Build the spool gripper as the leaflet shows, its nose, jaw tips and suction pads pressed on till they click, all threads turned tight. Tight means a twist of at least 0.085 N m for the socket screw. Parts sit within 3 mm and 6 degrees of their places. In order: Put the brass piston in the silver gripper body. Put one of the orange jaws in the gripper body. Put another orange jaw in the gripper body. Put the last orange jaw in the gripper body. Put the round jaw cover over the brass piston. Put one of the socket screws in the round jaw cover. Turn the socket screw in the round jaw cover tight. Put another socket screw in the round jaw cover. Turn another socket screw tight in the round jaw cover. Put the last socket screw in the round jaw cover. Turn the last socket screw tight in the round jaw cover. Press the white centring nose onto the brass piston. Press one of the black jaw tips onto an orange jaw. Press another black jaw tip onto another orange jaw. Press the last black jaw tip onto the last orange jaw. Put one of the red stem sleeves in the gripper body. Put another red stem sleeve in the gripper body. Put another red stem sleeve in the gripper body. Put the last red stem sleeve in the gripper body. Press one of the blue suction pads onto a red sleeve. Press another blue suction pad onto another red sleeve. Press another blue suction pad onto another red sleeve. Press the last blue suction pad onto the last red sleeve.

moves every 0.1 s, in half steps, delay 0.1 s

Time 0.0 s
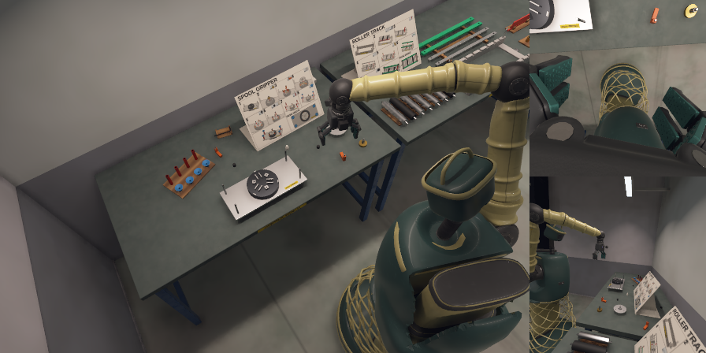C556 R544770469499600499598501518112e661697448

hold
R500496500
R500488500e500488500
R498478499e500476500
R498466499e499464502
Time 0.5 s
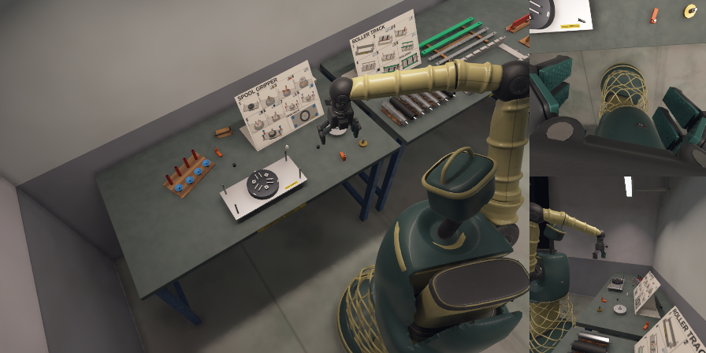C556 R544767469499600499598501518112e661695448

R500458500e500458500
R500448500e501456498
R501446498e501456496
R498454499e500458497
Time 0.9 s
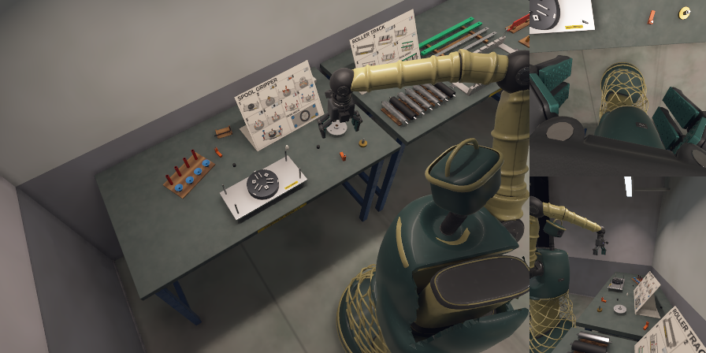C556 R544758469499600499598501518112e661688448

R498460499e500460500
R500464500e499460502
R500460500e500458500
R500458500e500458500
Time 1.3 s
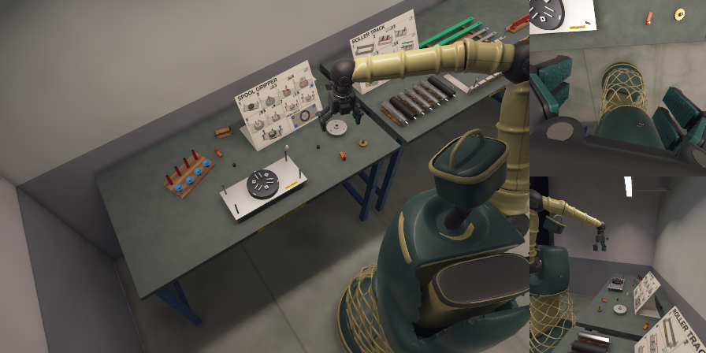C556 R544748469499600499598501518112e661677448

R500456500e500458500
R500460500e500458500
R500458500e500458500
R498458499e500458500
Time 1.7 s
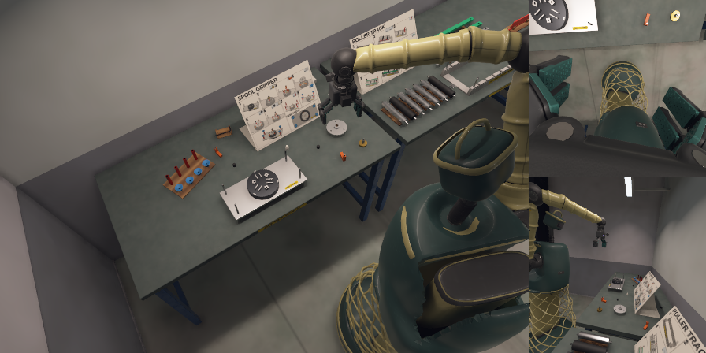C556 R544739469499600499598501518112e661667448

R498460499e500458500
R500460500e500458500
R500458500e500458500
R501456498e500458500
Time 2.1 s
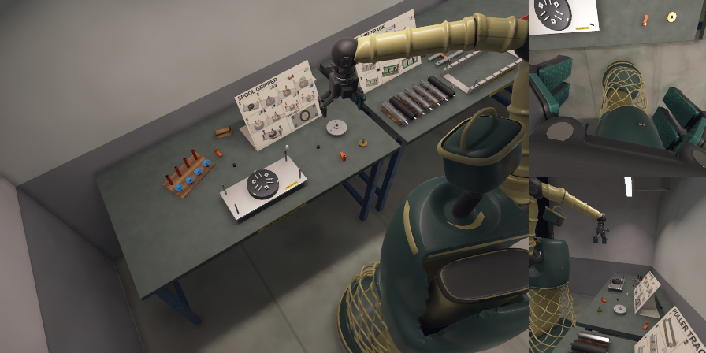C556 R544731469499600499598501518112e661661448

R501460498e500458500
R500466500e500460503
R498476499e499466504
R498488499e499482504
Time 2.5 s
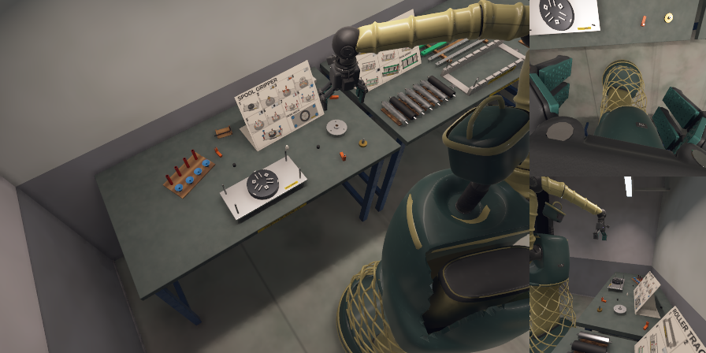C556 R544722469499600499598501518112e661650448

R500496500e500496500
hold
hold
hold
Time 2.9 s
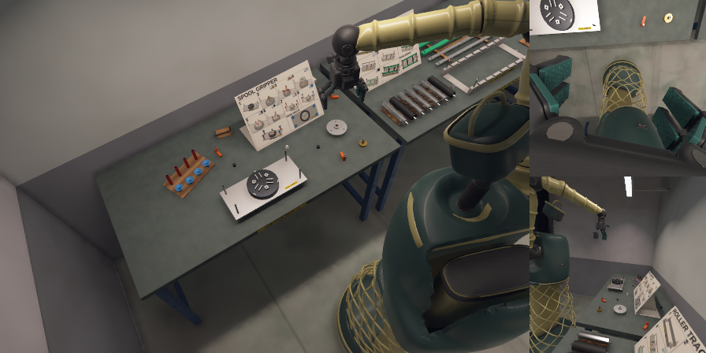C556 R544722469499600499598501518112e661649448

hold
B502500504
B507500516
B513500531
R495502504 B519501545
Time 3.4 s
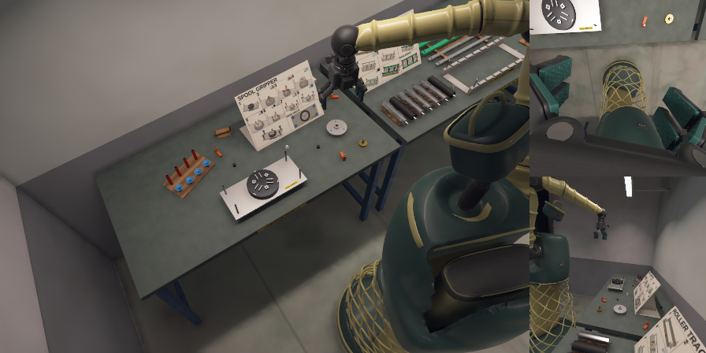C556 R540722468499600500598501521112e656649453

R493502503 B524501556
B528502564
B531502570
B531502570
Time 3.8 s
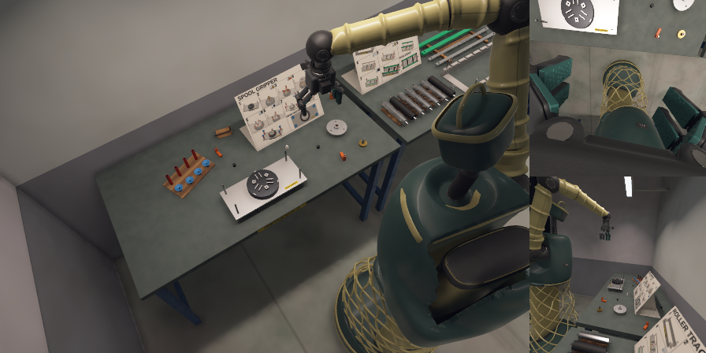C556 R518722463499600499593501538112e634649470

R497500500 B530502569
B528502563
B524501554
B519501541
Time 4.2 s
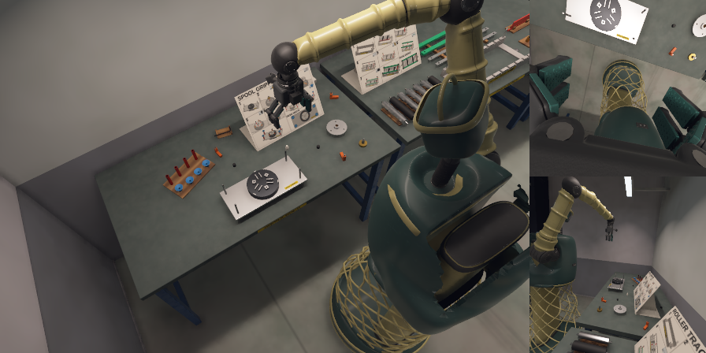C556 R495722454500600499583501555112e609649482

B513501528
B506500513
R506498499
R506498499
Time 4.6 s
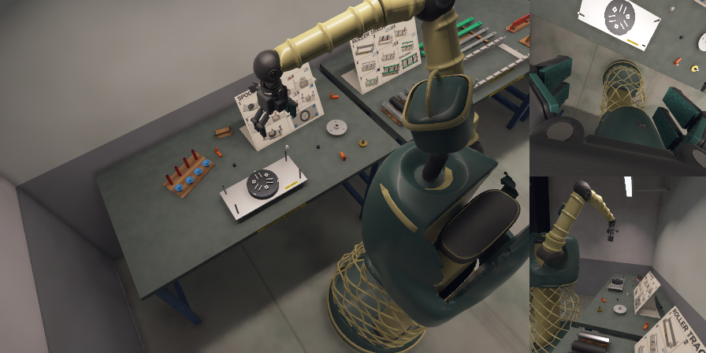C556 R488722450500600499579500561112e602649485

hold
hold
hold
hold
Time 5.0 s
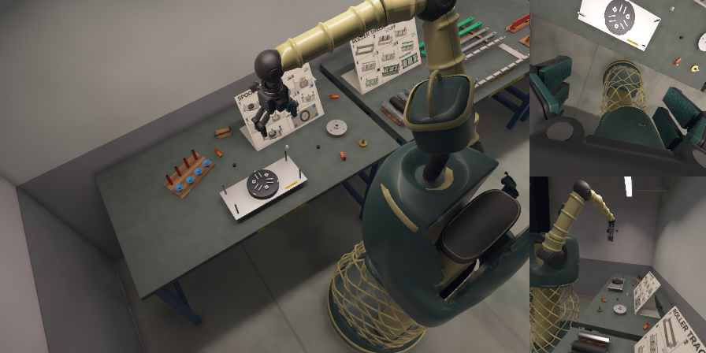C556 R488722450500600499579501561112e602649485

hold
hold
hold
R511514508500498500500
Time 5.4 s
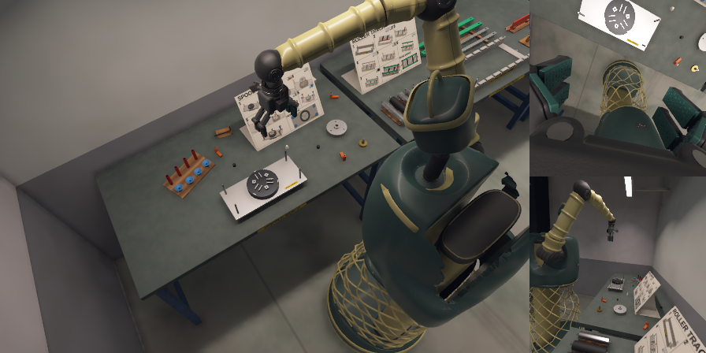C556 R488722450500600499579501561112e602649485

R528532520500496500500
R544550534500494500500
R553560546500490500500e541514549
R558570549500488500500e545520557
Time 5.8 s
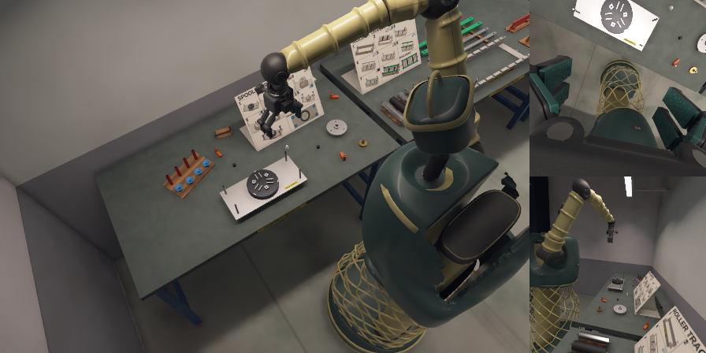C556 R495730455500600499577501564112e609651492

R561572549500488500500e546522556
R562572547500488500500e546522553
R562572547501488498500e545524550
R561572549501488498500e544526549
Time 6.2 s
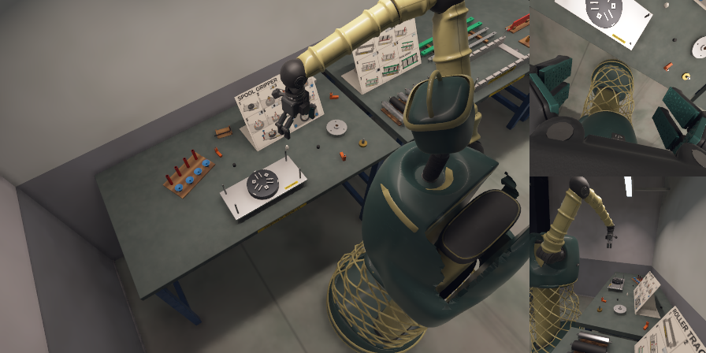C556 R507744464499600499571501570112e616655501

R561572549500488500460e545528547
R561572549500488500460e545528547
R561570549501488498460e543530543
R559570548501488498460e544532542
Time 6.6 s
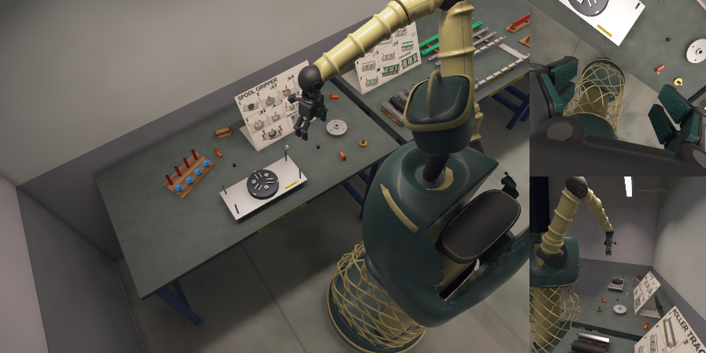C556 R522762476499600499564501577078e629662515

R559572548501488498470e546536543
R561572549500488500500e546536543
R561572549500488500500e547536541
R562572547501488498500e546540538
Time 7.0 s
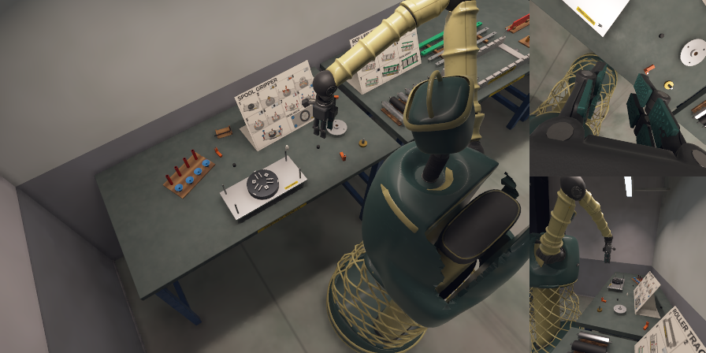C556 R535778487499600499556501583040e639671524

R560572546501488498500e546542536
R559570548501488498500e547542534
R561570549503488500500e548542532
R561572549502486501500e551546532
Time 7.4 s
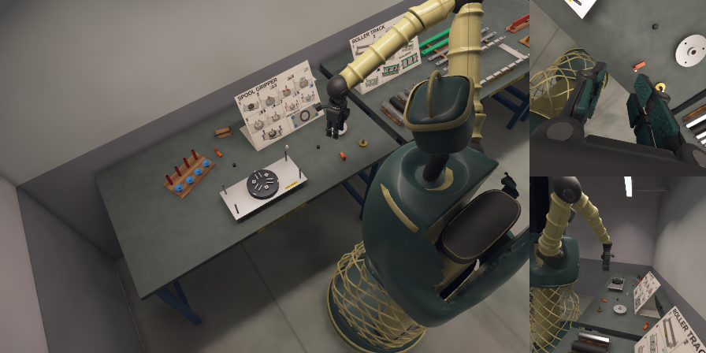C556 R546792496500600499549501587040e647678530

R560572546500488500500e550548529
R561572549501488498500e552550528
R561570549501488498500e552550523
R559570548503488500500e554550522
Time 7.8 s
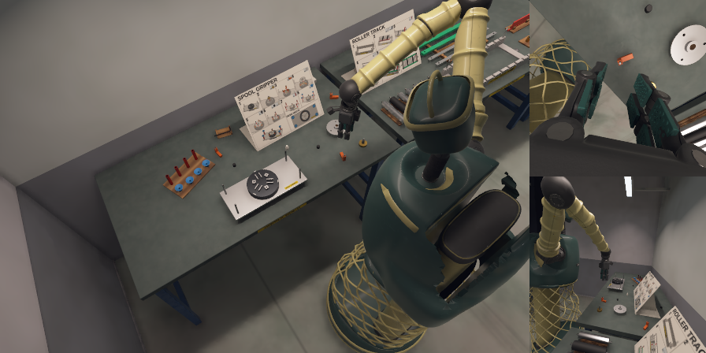C556 R562810508500600499540501592040e662692539

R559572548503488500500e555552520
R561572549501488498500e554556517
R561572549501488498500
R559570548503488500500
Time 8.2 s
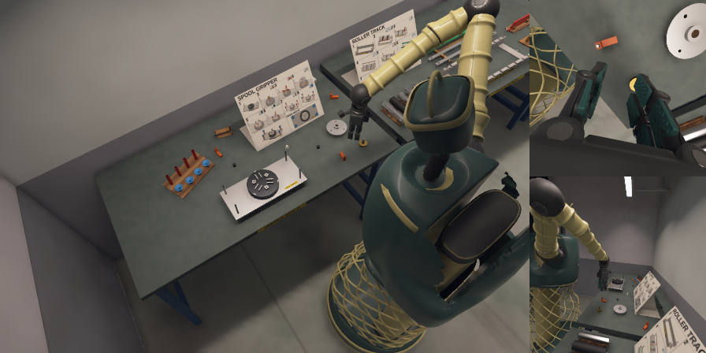C556 R573824517500600499532501595040e671701542

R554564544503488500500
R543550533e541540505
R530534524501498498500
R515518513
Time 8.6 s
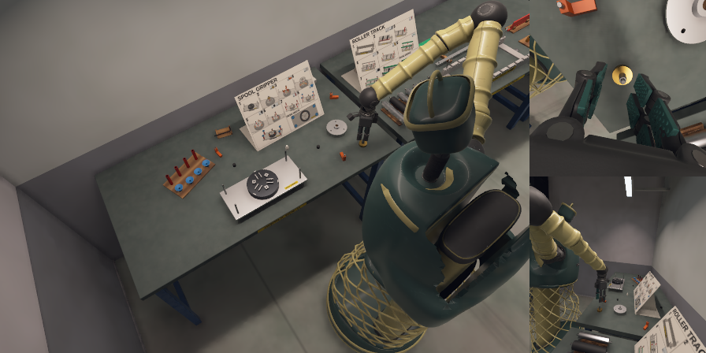C556 R586839527500600500525500597040e683713543

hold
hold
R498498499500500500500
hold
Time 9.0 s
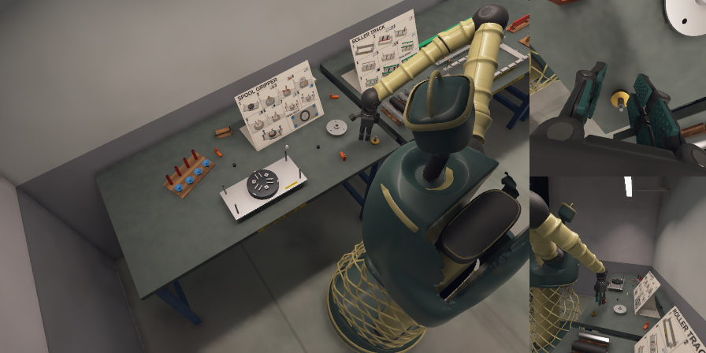C556 R587841528500600500524500597040e683713543

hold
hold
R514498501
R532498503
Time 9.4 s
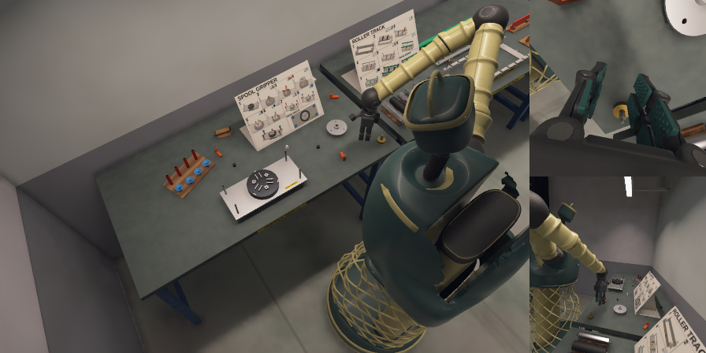C556 R587841528500600500524500597040e685713543

R551498508
R566500511e592532468
R571500512e603544461
R567500509e597546459
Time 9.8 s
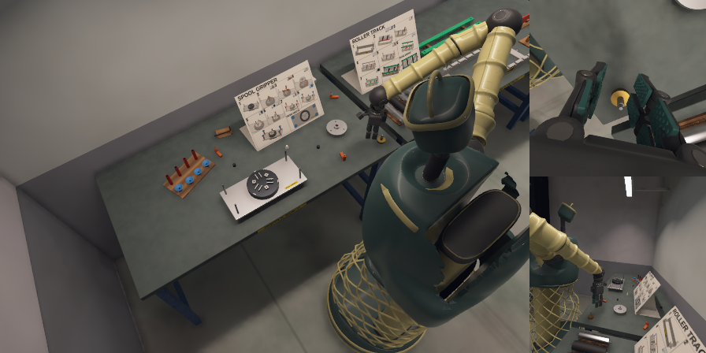C556 R599841530500600500524500597040e704720536

R553500506
R535500503
R516500502
R504498501
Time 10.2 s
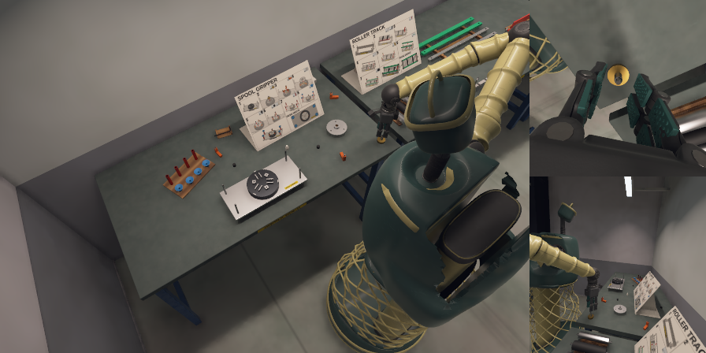C556 R609841531499600500524500597040e716727530

R500498500
hold
R500502500
R500516500
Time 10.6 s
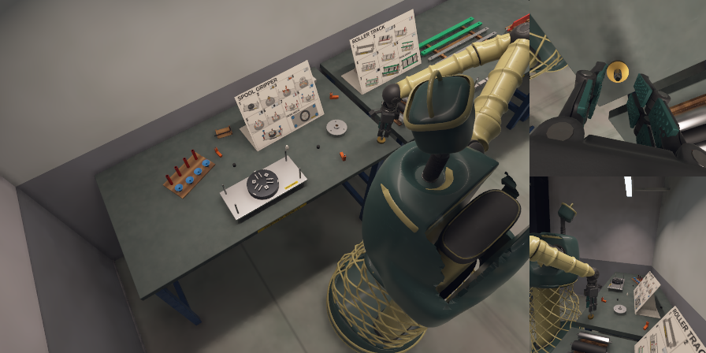C556 R609841531500600500524500597040e715726530

R498530499
R498540499e483510517
R498542499e483514517
R501540498
